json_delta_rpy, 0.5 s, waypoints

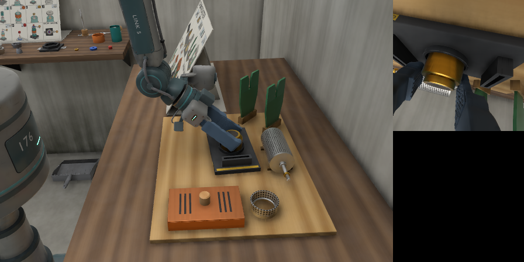R 673 47 896, 79 -9 -61, 10 99 0, 52. Base. Camera 569 -651 1362, 1 84 -55, 100 -3 -4

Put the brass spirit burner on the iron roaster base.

{"arm": {"position": {"x": -0.3, "y": -0.1, "z": -0.4}, "rotation": {"roll": 0.1, "pitch": -0.3, "yaw": 0.0}, "grip": 0.71}, "base": {"forward": 0.7, "left": 0.1, "turn_left": 0.0}}
